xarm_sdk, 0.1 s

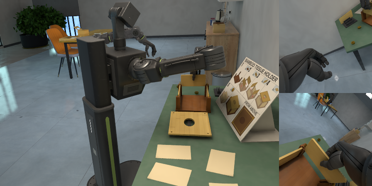R 466 -116 129, 0 2 -100, 47 88 2, 1, tips 13 32 105, 17 48 106, 3 45 104, -11 41 102, -24 42 92. L 448 309 205, 0 -1 -100, -92 39 0, 20, tips 12 -23 104, 18 -55 106, 3 -56 106, -11 -56 102, -23 -58 92. Base. Camera -497 -1117 592, 47 80 -37, 85 -52 -6
right.set_servo_cartesian([465.9, -116.0, 129.1, 179.1, -0.6, 152.0])
right.set_gripper_position(15)
right.move_thumb(13.0, 32.1, 104.8)
right.move_index(17.4, 47.6, 105.6)
right.move_middle(3.1, 44.6, 104.3)
right.move_ring(-10.6, 41.1, 102.2)
right.move_little(-23.5, 42.0, 92.0)
left.set_servo_cartesian([448.3, 308.9, 205.2, -179.9, -0.5, -112.8])
left.set_gripper_position(212)
left.move_thumb(12.2, -22.8, 104.3)
left.move_index(17.8, -55.4, 105.6)
left.move_middle(3.1, -55.6, 105.6)
left.move_ring(-10.7, -55.9, 101.9)
left.move_little(-23.3, -57.8, 92.1)
base.move(0.0, 0.0, 0.0)

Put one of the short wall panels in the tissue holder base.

right.set_servo_cartesian([467.0, -116.2, 117.6, 179.2, -1.4, 152.0])
right.set_gripper_position(0)
right.move_thumb(12.8, 44.9, 100.2)
right.move_index(16.9, 40.2, 103.5)
right.move_middle(3.4, 41.8, 102.8)
right.move_ring(-10.1, 39.6, 101.1)
left.set_servo_cartesian([448.2, 308.9, 205.3, -179.9, -0.4, -112.8])
left.move_thumb(12.4, -23.2, 105.1)
left.move_index(17.8, -55.2, 105.5)
left.move_middle(3.1, -55.6, 105.9)
left.move_little(-23.2, -58.0, 92.1)
base.move(0.1, -0.2, 0.0)
